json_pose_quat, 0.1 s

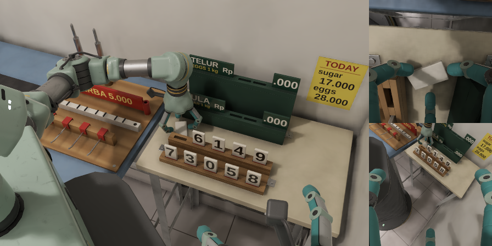R 298 -209 414, 32 68 -66, 79 -58 -21, 142, tips 0 -82 147, 71 41 147, -71 41 147. L 483 343 20, -1 0 -100, 39 92 0, 56, tips 0 36 137, 31 -18 137, -31 -18 137. Base. Camera 131 -311 836, 33 59 -74, 84 -54 -5
{"right": {"position": [0.298, -0.209, 0.414], "rotation": [0.266, -0.833, -0.372, -0.312], "gripper": 0.142, "thumb": [0.000, -0.082, 0.147], "index": [0.071, 0.041, 0.147], "middle": [-0.071, 0.041, 0.147]}, "left": {"position": [0.483, 0.343, 0.020], "rotation": [0.004, -0.197, -0.980, -0.001], "gripper": 0.056, "thumb": [0.000, 0.036, 0.137], "index": [0.031, -0.018, 0.137], "middle": [-0.031, -0.018, 0.137]}, "base": [0.000, 0.000, 0.000]}

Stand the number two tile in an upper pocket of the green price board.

{"left": {"position": [0.483, 0.344, 0.014], "thumb": [0.000, 0.036, 0.138]}}
